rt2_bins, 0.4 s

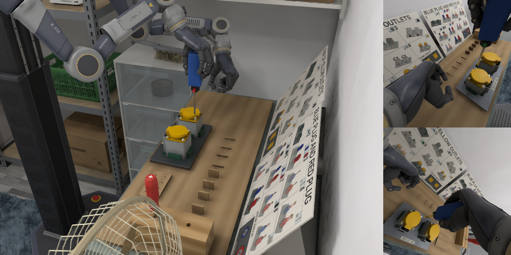R 492 83 269, 0 -22 -98, 100 1 0, 38, tips 15 19 125, 21 71 125, 4 74 126, -12 74 121, -27 67 109. L 522 207 143, -27 -42 -87, -84 54 0, 6, tips 18 -32 107, 18 -62 108, 6 -44 74, -10 -40 66, -22 -39 59. Base. Camera 817 -887 743, -28 78 -55, 95 33 -1

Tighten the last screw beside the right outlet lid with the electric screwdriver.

0 128 128 126 129 127 126 194 128 128 128 128 128 128 128 128 128 128 128 128 128 128 128 128 128 128 128 128 128 238 128 128 128 128 128 128 128 128 128 128 128 128 128 128 128 128 128 128
